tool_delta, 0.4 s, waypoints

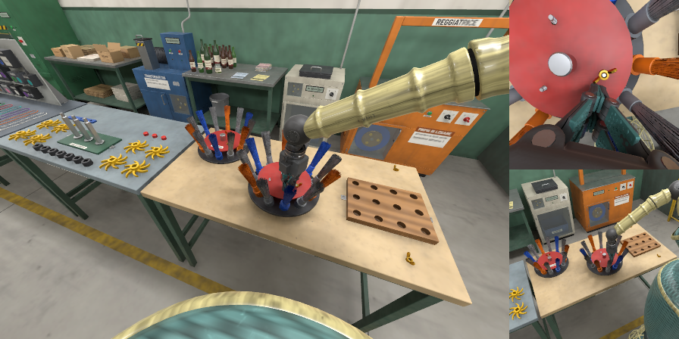R 126 501 473, 1 100 0, 64 0 -77, 0. Base. Camera 628, 0 67 75, 100 0 0

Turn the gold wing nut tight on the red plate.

R567485501500500500500 B500500500
